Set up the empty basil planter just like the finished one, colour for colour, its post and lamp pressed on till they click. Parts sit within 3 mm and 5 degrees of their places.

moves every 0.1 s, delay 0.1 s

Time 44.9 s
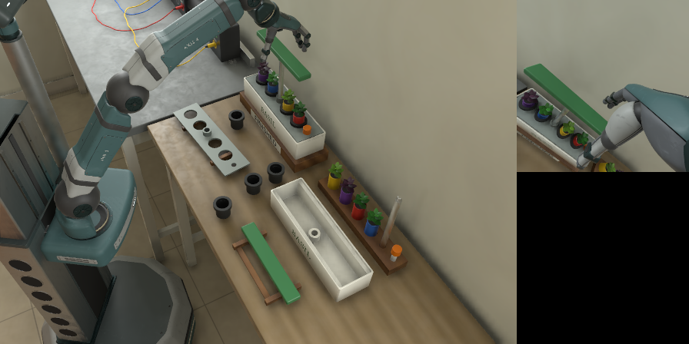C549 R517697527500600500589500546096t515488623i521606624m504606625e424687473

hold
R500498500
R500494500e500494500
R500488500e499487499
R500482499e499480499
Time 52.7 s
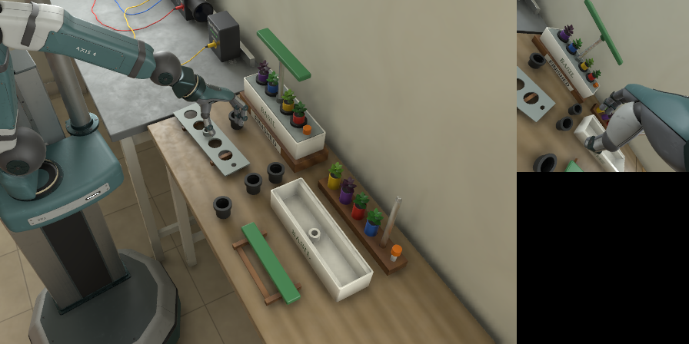C549 R477722483518596479581497558062t515510625i521586626m504587626e373627453

R484533543497485498500i500501500m500500499
R484533544498485498500t500511499i500493500m500496499
R484534544498485498500t500504500i500496500m500495500
R484534543498485497500t501512499i500490500m500495500
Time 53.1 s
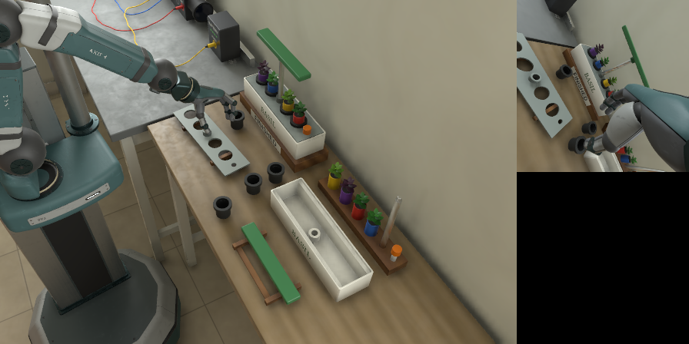C549 R472734498525595479568498573055t515514624i521582625m504585625e380629458

R483533543498485497500t500499500i500498500m500496500
R483533543498485498500t500506500i500496500
R484533543498486498500t499498500i500499500m500497500
R485532541498487497500t500504500i500496500m500499500
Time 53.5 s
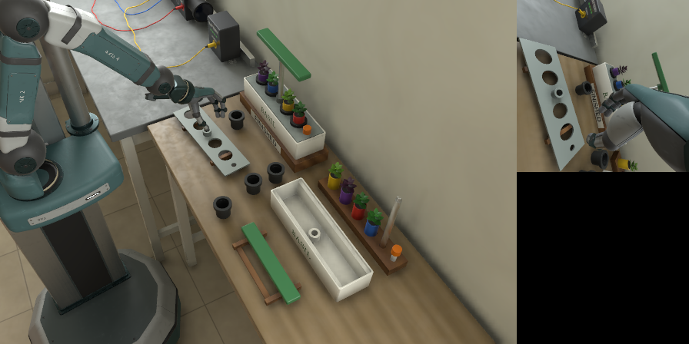C549 R465750517534592482549499587044t515519624i521577625m504579625e389633468

R486529537498488497500t500498500i500499500m500497500
R488522529499490498500t500499500
R491515521499493498500
R495508512i500501500
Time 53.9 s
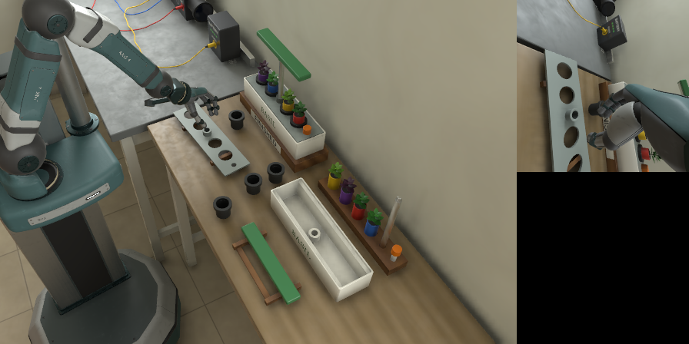C549 R461759529539591484537500593043t515518624i521575625m504577625e394638477

R497503506
R498501502
R499500501500500500500
hold
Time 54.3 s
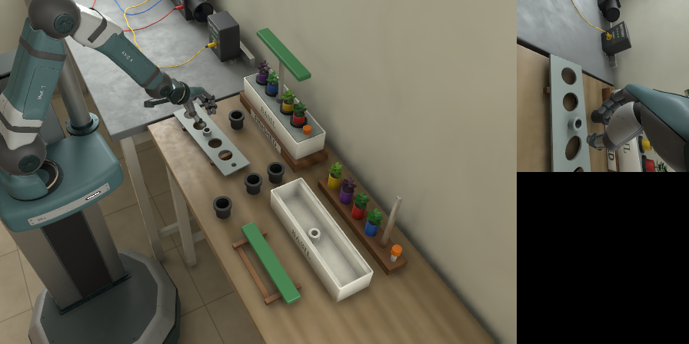C549 R460761531540591485535500594044t515518624i521576625m504576625e395639478

hold
R500500500
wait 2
R498509499m500499500
R496518499m500500501
R496523499t500505500i500497500m500499500
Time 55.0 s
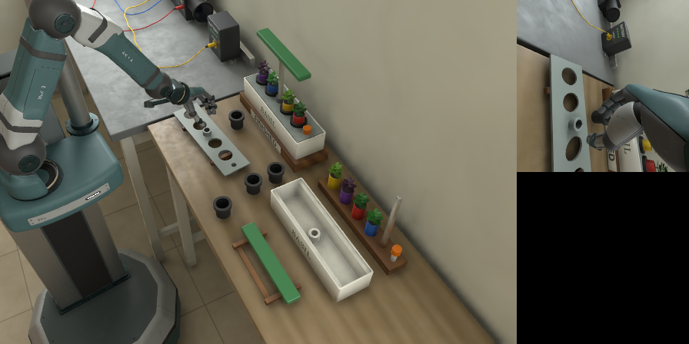C549 R460763531540591485535500594044t515518624i521576625m504576625e397640480

R498523500t500504500i500496500m500496500
R499520500t500505500m500498500
R499516500t500501500i500498500m500497500
R499510500t500506499i500496499
